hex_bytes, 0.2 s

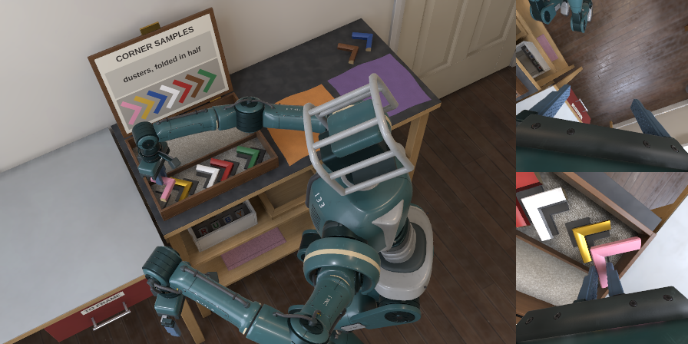R -407 1441 973, 0 100 -1, -31 -1 -95, 17. L -262 1215 475, 0 100 0, -19 0 -98, 110. Base. Camera 1521, -6 83 56, 100 8 0

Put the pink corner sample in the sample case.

81380A9338207B37FFEB6800800800800800800000800800800
